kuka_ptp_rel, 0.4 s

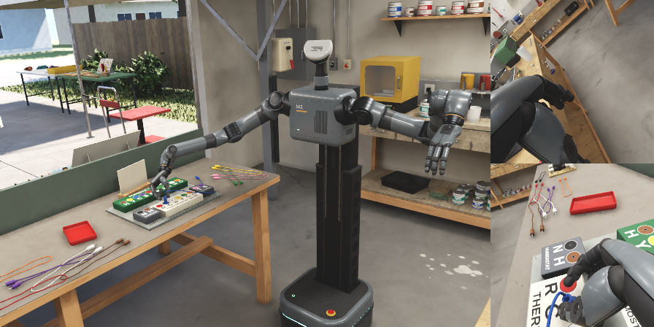R joints 26 50 -6 55 88 -52 14, 653 -487 78, 19 71 -68, 90 -40 -18, 11, tips 16 27 124, 25 65 125, 6 44 75, -13 40 67. L joints -30 64 65 106 86 -91 -12, 332 635 360, 0 0 -100, -100 0 0, 96, tips 17 13 122, 29 -106 123, 6 -107 125, -18 -107 121. Torso joints 759. Base. Camera 1761 1093 879, -69 -65 -33, -67 74 -6

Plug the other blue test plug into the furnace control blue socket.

R: PTP_REL {A1 -10.97, A2 7.95, A3 4.97, A4 16.18, A5 -2.14, A6 2.21, A7 8.39}
R: GRIP(9.5)
L: PTP_REL {A1 -0.06, A2 -0.14, A3 0.24, A4 0.05, A5 0.05, A6 -0.13, A7 -0.10}
